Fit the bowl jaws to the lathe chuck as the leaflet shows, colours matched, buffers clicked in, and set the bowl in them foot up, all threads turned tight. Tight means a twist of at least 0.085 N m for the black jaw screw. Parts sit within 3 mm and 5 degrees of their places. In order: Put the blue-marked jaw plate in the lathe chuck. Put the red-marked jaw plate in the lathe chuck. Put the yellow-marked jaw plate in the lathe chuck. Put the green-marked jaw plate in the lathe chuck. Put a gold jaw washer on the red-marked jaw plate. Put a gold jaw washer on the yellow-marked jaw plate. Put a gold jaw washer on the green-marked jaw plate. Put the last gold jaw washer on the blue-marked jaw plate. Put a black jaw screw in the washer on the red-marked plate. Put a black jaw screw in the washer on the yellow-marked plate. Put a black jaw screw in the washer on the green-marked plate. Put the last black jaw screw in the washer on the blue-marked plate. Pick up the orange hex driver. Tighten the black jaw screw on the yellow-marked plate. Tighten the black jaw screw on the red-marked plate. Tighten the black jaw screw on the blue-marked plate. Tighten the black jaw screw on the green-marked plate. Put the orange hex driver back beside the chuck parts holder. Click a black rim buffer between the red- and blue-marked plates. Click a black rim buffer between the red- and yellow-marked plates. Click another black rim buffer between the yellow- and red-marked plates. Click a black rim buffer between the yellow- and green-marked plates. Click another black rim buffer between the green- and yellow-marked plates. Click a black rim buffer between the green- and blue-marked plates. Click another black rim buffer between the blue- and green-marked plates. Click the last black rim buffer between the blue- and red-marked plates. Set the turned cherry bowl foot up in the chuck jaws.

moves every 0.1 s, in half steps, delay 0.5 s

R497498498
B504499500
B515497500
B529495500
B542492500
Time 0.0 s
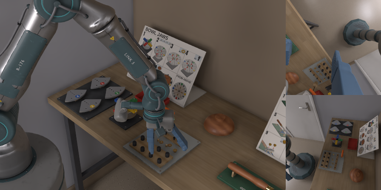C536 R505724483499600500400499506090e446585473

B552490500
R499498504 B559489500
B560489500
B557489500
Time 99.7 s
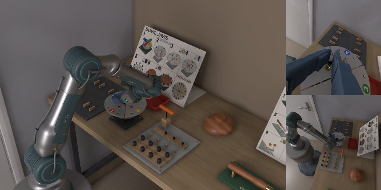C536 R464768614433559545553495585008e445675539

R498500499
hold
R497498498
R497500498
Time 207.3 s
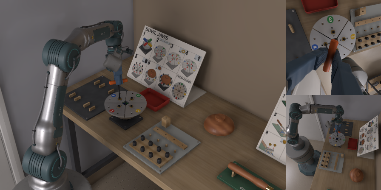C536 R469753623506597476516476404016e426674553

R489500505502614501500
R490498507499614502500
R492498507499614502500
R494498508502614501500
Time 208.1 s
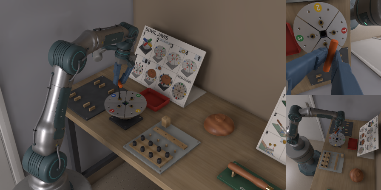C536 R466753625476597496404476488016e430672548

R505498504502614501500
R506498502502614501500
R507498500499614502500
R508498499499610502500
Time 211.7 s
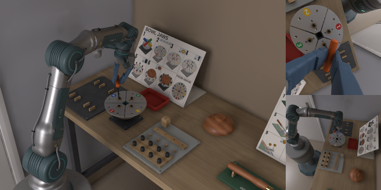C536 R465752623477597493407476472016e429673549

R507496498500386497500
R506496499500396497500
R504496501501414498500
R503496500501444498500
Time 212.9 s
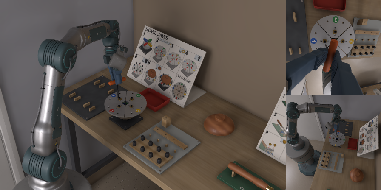C536 R469751621513597480550476417016e422671549

R502502507
R498506499
R498508496501502498500
R495506496501518498500
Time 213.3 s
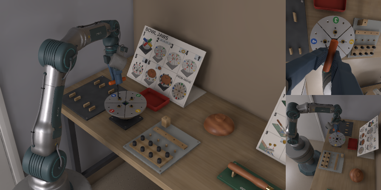C536 R469751622513597479551476417016e422671549

R494500495500544500500
R491498496500572503500
R489498495500594503500
R488498496500606503500
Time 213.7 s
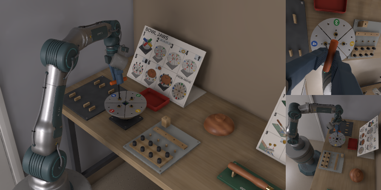C536 R470753623514597479550475417016e423672551

R487498498502608501500
R486498499502610501500
R487498501502610501500
R489498505502610501500
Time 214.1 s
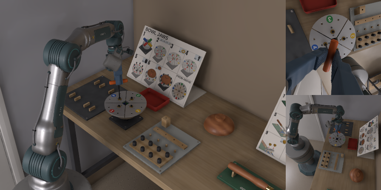C536 R469754623502597475505475403016e426674554

R491498506502610501500
R492498507502610501500
R494498508502610501500
R496498509499610502500
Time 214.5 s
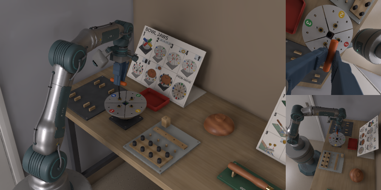C536 R467754623486597480440476423016e429675554

R499498509499608502500
R500498507500608500500
R502498507500610500500
R504498505500610500500
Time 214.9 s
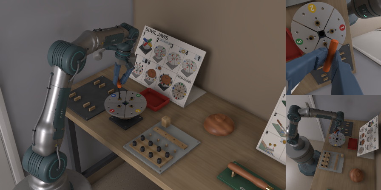C536 R466754625476597498403476491016e430673549

R506498502500610503500
R507498500500610503500
R507498500499610502500
R507498498499610502500
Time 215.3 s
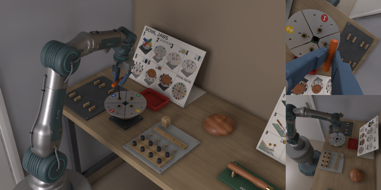C536 R466754627484597518434476571016e425668539

R506498495499610502500
R505498494500608503500
R503498492500608503500
R504498491500610503500
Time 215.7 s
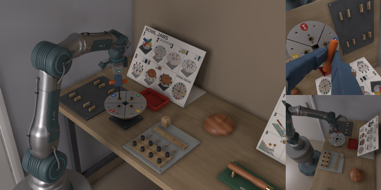C536 R468754628502597524507476597016e419666534

R503498490500610503500
R500498490499600502500
R500498490499582502500
R498494493
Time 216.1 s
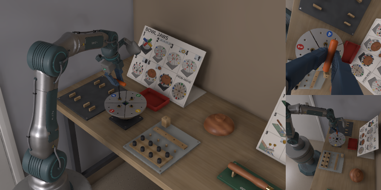C536 R470754627519597516575475562016e417666535

R497488498500494500500
R496484499500460500500
R496486502500440500500
R496496505500420500500
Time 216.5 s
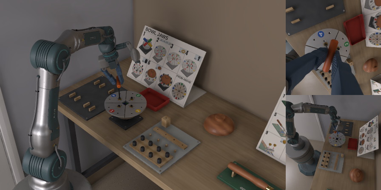C536 R471754626524597499597476497016e418668542

R494498505501400498500
R490494503503390500500
R489494502501388498500
R489496502500390500500
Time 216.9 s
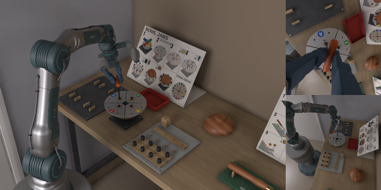C536 R471752626524597502596476511016e418667540

R487498501500390500500
R488498496500388500500
R488496493500386500500
R488496493500384500500
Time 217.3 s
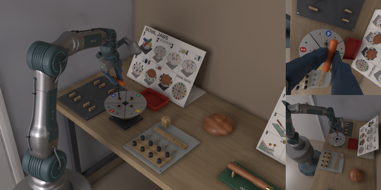C536 R469752627514597519556476579016e417665533

R489498492500384500500
R489498487500384500500
R491498486500384500500
R493498485498384499500
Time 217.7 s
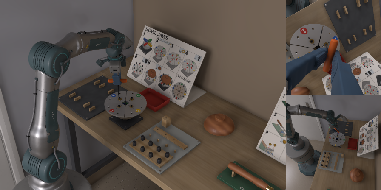C536 R467752627495597523480476595016e420666534

R495498486498384499500
R498498486497384500500
R501498486498384499500
R502496487498384499500
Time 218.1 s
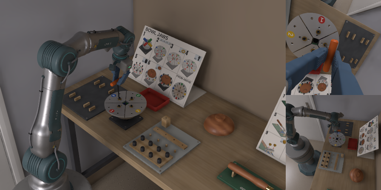C536 R465752625479597513415476547016e426669540

R502496487498384499500
R504498491498384499500
R508498493500384497500
R508496496500386497500
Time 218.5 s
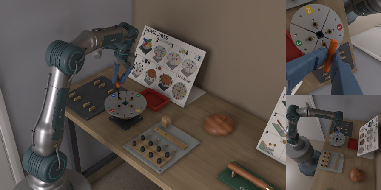C536 R465752623477597492409476466016e429672548

R508494496500386497500
R507496498500392497500
R506496499500410497500
R502496501500438497500
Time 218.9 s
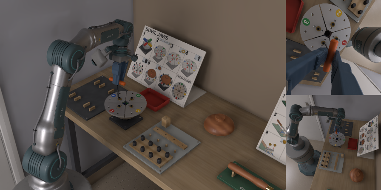C536 R467752621491597478466476409016e428674553

R500498500501470498500
hold
hold
hold
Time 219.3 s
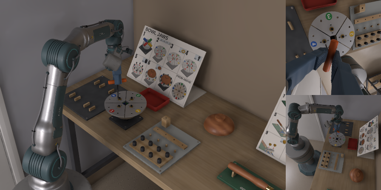C536 R469751621509597478539476411016e423672550

R502498507498502499500
R506500512
R506502509
R502504501
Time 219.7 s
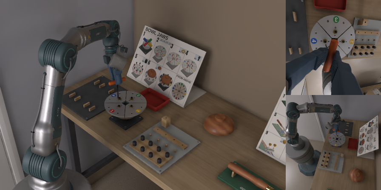C536 R469751621513597480551476417016e422671549

R498506499
R497508498501504498500
R495504496500528500500
R492500494500554500500
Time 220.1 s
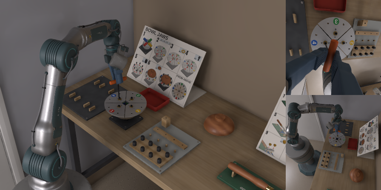C536 R470752623513597478550475417016e423672551

R490498493499582502500
R488498493500600503500
R488498496500608503500
R487498498502610501500
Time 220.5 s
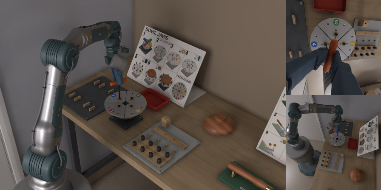C536 R470754623513597479547475415016e423672552

R487498501500610500500
R488498503502610501500
R489498505500610503500
R491498506500610503500
